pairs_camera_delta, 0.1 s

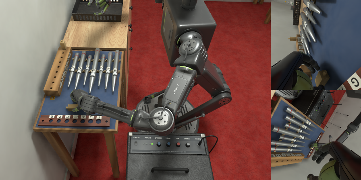R -215 -412 1096, -79 59 17, 59 80 -2, 35, tips 15 22 124, 24 72 125, 6 72 125, -10 40 66, -21 39 59. L -295 75 1065, -65 48 59, 2 79 -62, 36, tips 14 -21 124, 24 -72 125, 6 -72 125, -10 -41 66, -22 -39 59. Base. Camera 1717, 1 -62 -79

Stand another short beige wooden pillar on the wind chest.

R: position x=+0 y=+0 z=+0 grip=+1 thumb thumb_x=+0 thumb_y=+0 thumb_z=+0 index index_x=+0 index_y=+0 index_z=+0 middle middle_x=+0 middle_y=+0 middle_z=+0 ring ring_x=+0 ring_y=+0 ring_z=+0 little little_x=+0 little_y=+0 little_z=+0 | L: position x=-5 y=+6 z=+8 rotation rx=+0.0 ry=-0.1 rz=+0.0 thumb thumb_x=+0 thumb_y=+0 thumb_z=+0 index index_x=+0 index_y=+0 index_z=+0 middle middle_x=+0 middle_y=+0 middle_z=+0 ring ring_x=+0 ring_y=+0 ring_z=-1 little little_x=+0 little_y=+0 little_z=+0
